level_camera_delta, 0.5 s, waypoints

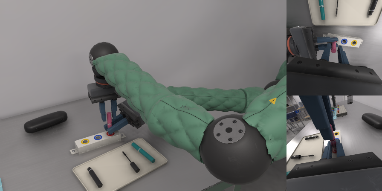R -117 598 812, -79 26 -56, -57 0 82, 14. L -116 548 812, 0 100 0, -92 0 -40, 24. Camera 649, 0 50 87, 100 0 0

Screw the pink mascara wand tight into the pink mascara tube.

R500500500500500500496 L500501500500384500500
